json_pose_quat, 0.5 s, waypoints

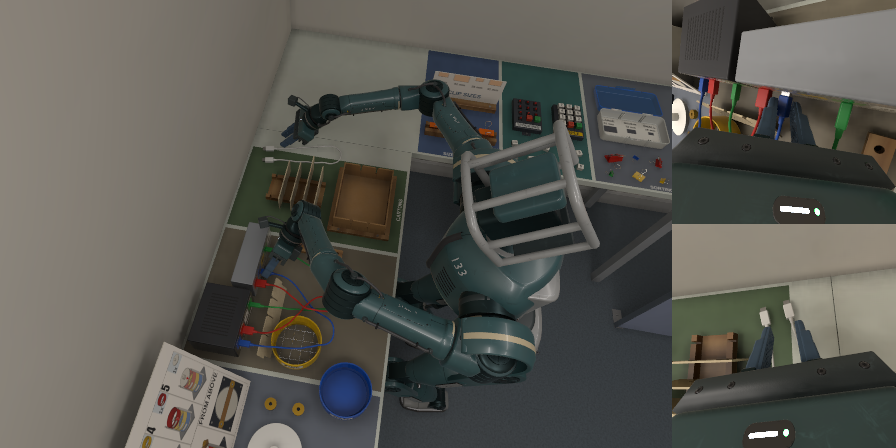R 613 -443 70, 67 7 -74, 11 -99 0, 31. L 570 12 54, 44 50 -75, -3 -82 -57, 18. Base. Camera 354 507 1221, 4 -50 -87, -99 -15 4
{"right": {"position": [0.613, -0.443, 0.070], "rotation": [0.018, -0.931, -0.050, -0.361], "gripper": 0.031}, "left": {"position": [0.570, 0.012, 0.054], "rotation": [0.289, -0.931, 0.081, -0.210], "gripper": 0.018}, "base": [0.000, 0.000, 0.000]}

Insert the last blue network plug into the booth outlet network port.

{"right": {"position": [0.614, -0.443, 0.069], "rotation": [0.018, -0.931, -0.050, -0.360]}, "left": {"position": [0.590, 0.012, 0.055], "rotation": [0.286, -0.930, 0.083, -0.216], "gripper": 0.000}}
